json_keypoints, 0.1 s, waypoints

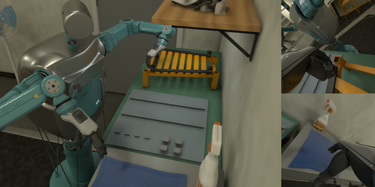R 401 -340 263, 0 0 -100, 98 -21 0, 96, tips 15 -12 123, 21 106 124, 4 106 125. L 301 435 152, 0 -1 -100, 42 91 0, 21, tips 16 -29 124, 24 -66 125, 6 -64 124. Base. Camera 792 -781 852, -35 75 -57, 91 42 -1
{"right": {"points": [401.2, -340.5, 382.5, 344.6, -328.4, 262.5, 458.1, -352.4, 262.6], "thumb": [15.0, -12.0, 123.1], "index": [21.2, 105.7, 124.2], "middle": [4.1, 106.3, 125.3]}, "left": {"points": [300.5, 435.4, 271.8, 309.5, 453.2, 151.7, 292.4, 415.8, 151.9], "thumb": [15.8, -28.6, 124.1], "index": [23.8, -65.6, 125.3], "middle": [6.2, -63.8, 124.5]}, "base": [0.0, 0.0, 0.000]}

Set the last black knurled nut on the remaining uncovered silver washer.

{"right": {"points": [400.5, -340.2, 383.6, 344.0, -328.0, 263.5, 457.4, -352.0, 263.7], "index": [21.2, 105.6, 124.3]}, "left": {"points": [300.2, 435.5, 270.4, 310.5, 456.0, 150.3, 290.1, 413.7, 150.5], "thumb": [15.5, -25.0, 124.2], "index": [23.9, -68.1, 125.1], "middle": [6.1, -67.8, 124.5]}, "base": [0.0, 0.2, 0.000]}
